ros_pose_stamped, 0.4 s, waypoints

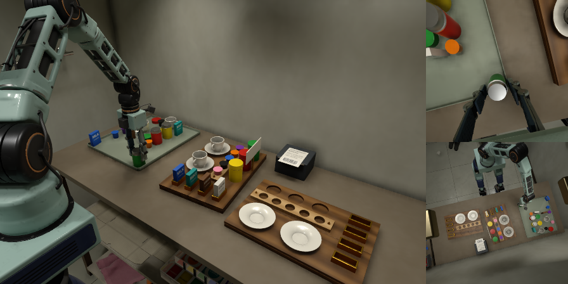R 494 251 843, 0 0 -100, -2 -100 0, 56. Base. Camera -110 -559 1424, 71 52 -49, 58 -81 -1
pose: {position: {x: 0.4938, y: 0.2511, z: 0.8430}, orientation: {x: -1.000, y: 0.008, z: -0.001, w: 0.001}}
gripper: {position: 0.0562}
base: {forward: 0.0000, left: 0.0000, turn_left: 0.000}

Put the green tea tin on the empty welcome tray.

pose: {position: {x: 0.4938, y: 0.2511, z: 0.8410}, orientation: {x: -1.000, y: 0.009, z: -0.002, w: 0.001}}
gripper: {position: 0.0442}
base: {forward: -0.0002, left: -0.0002, turn_left: -0.001}
